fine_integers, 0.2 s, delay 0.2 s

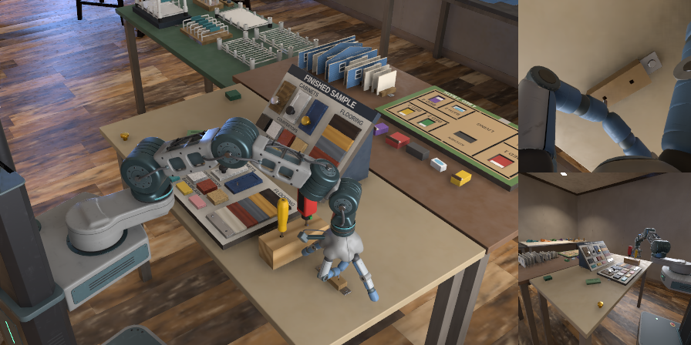R 440 -507 32, 0 0 -100, 100 -5 0, 1, tips 0 -9 128, 115 0 146, 0 10 128, -114 0 146. Base. Camera -488 -1103 1137, 59 56 -58, 68 -73 -1
44003,-50740,3249,22770,21625,31,50,0,-923,12786,11498,0,14586,0,1027,12757,-11444,0,14579,0,0,0

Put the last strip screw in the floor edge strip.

42536,-50635,3822,22678,21728,33,0,0,-743,12648,10989,0,14869,0,736,12536,-10844,0,14979,1,0,1
